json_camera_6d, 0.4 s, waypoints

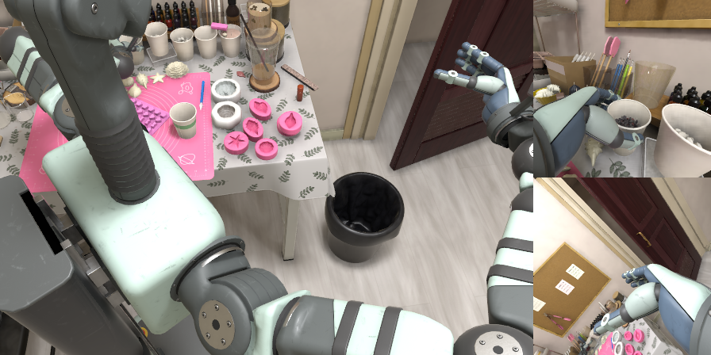R 285 -176 685, -76 -56 33, 63 -53 57, 81, tips 13 -10 103, 18 89 104, 3 90 105, -11 90 102. L -408 -405 1359, 34 -32 89, 88 44 -18, 59, tips 13 -5 104, 18 -78 105, 3 -75 105, -10 -72 102. Camera 1701, 0 -57 -82
{"right": {"position": [0.285, -0.176, 0.685], "rotation": [0.144, -0.641, -0.754, 0.633, -0.526, 0.568], "gripper": 0.081, "thumb": [0.013, -0.010, 0.103], "index": [0.018, 0.089, 0.104], "middle": [0.003, 0.090, 0.105], "ring": [-0.011, 0.090, 0.102]}, "left": {"position": [-0.408, -0.405, 1.359], "rotation": [0.329, -0.841, -0.430, 0.882, 0.436, -0.177], "gripper": 0.059, "thumb": [0.013, -0.005, 0.104], "index": [0.018, -0.078, 0.105], "middle": [0.003, -0.075, 0.105], "ring": [-0.010, -0.072, 0.102]}}

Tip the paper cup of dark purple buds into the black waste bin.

{"right": {"position": [0.285, -0.176, 0.685], "rotation": [0.144, -0.640, -0.755, 0.633, -0.526, 0.568], "gripper": 0.081, "thumb": [0.013, -0.010, 0.103], "index": [0.018, 0.089, 0.104], "middle": [0.003, 0.090, 0.105], "ring": [-0.011, 0.090, 0.102]}, "left": {"position": [-0.407, -0.409, 1.350], "rotation": [0.331, -0.835, -0.440, 0.878, 0.443, -0.179], "gripper": 0.043, "thumb": [0.013, -0.011, 0.104], "index": [0.018, -0.075, 0.106], "middle": [0.003, -0.073, 0.105], "ring": [-0.010, -0.071, 0.102]}}
